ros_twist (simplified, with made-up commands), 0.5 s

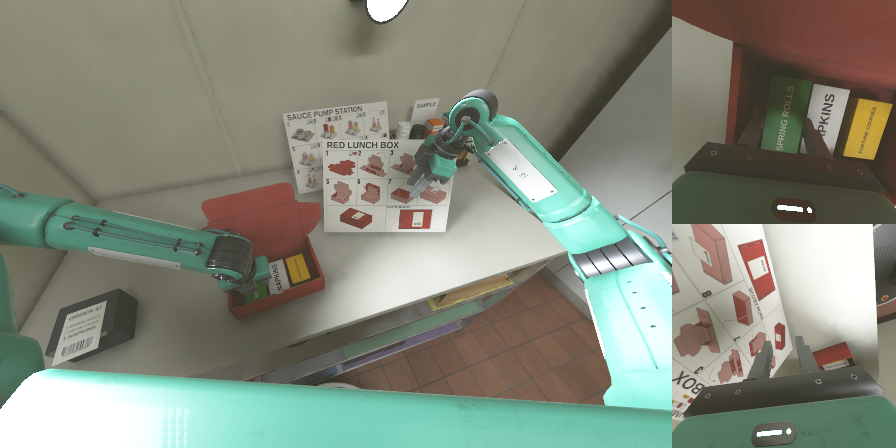R 618 -175 226, 12 28 -95, -99 -1 -13, 34. L 417 245 32, 23 11 -97, 41 -91 0, 54. Base. Head 3 47. Camera 135 4 598, 67 4 -74, 5 -100 0

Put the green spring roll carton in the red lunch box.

right_twist: {linear: {x: 0.000, y: 0.000, z: 0.000}, angular: {x: 0.00, y: 0.00, z: 0.00}}
right_gripper: {position: 0.035}
left_twist: {linear: {x: 0.001, y: 0.000, z: -0.001}, angular: {x: 0.00, y: 0.00, z: 0.00}}
left_gripper: {position: 0.069}
cmd_vel: {linear: {x: 0.000, y: 0.000}, angular: {z: 0.000}}
head: {pan: 0.00, tilt: 0.00}
